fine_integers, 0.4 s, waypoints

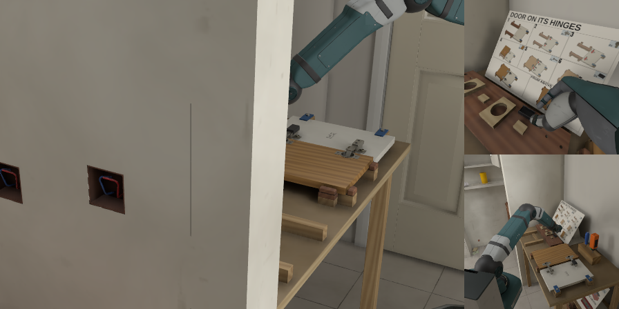R 818 -122 87, 36 33 -87, 72 -69 4, 8, tips 15 30 124, 16 63 125, 6 43 75. Base. Camera 1493 1289 825, -41 -81 -41, -90 44 2
81803,-12210,8727,-26482,-11426,-7207,843,1517,2980,12448,1564,6312,12546,581,4333,7465,0,0,0

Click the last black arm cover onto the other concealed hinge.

81804,-13219,7753,-25396,-7201,-12351,878,1563,3025,12445,1561,6384,12583,575,4320,7460,-20,0,3
